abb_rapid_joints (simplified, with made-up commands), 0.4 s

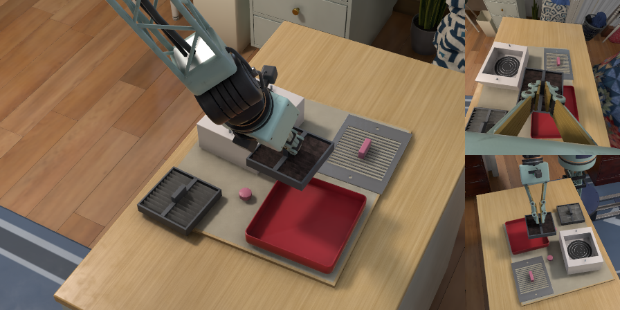R joints 40 39 114 -86 -19 55, 758 -459 982, 56 -4 -83, -7 -100 0, 11. Torso joints 159. Camera -131 -905 2001, 58 37 -73, 50 -86 -5
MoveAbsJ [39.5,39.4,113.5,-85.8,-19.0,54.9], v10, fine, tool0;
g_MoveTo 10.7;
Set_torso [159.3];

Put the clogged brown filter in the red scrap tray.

MoveAbsJ [45.0,42.3,112.9,-86.4,-20.9,50.3], v200, fine, tool0;
g_MoveTo 0.0;
